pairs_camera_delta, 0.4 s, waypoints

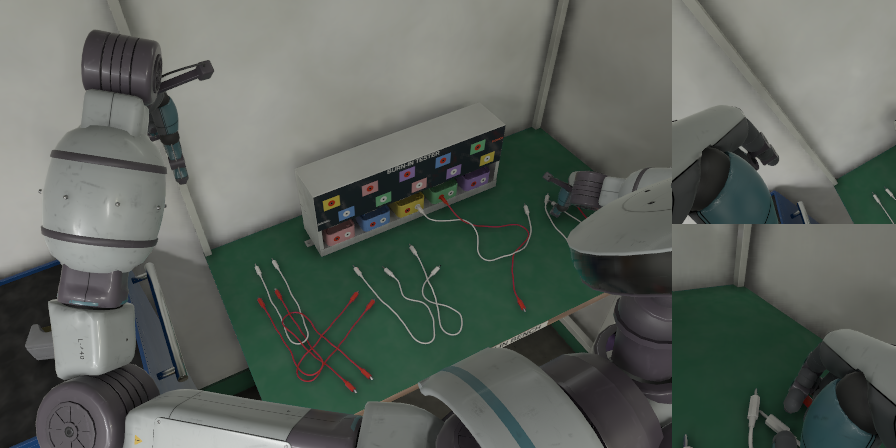R 632 -53 1603, -13 51 85, 60 -64 48, 10, tips 24 37 133, 26 80 135, 9 55 93. L -280 -126 952, 8 68 72, 43 63 -64, 84, tips 22 14 152, 22 -126 154, 8 -55 93. Base. Camera 1190, -8 -68 -73

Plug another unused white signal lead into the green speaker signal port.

R: position x=-1 y=+8 z=+12 rotation rx=+0.2 ry=+0.2 rz=+0.0 grip=-1 thumb thumb_x=+0 thumb_y=+0 thumb_z=+0 index index_x=+0 index_y=+0 index_z=+0 middle middle_x=+0 middle_y=+0 middle_z=+0 | L: position x=+0 y=+0 z=-1 thumb thumb_x=+0 thumb_y=+0 thumb_z=+0 index index_x=+0 index_y=-4 index_z=-2 middle middle_x=+0 middle_y=+1 middle_z=+0 | base forward=+0 left=+0 turn_left=+0.0
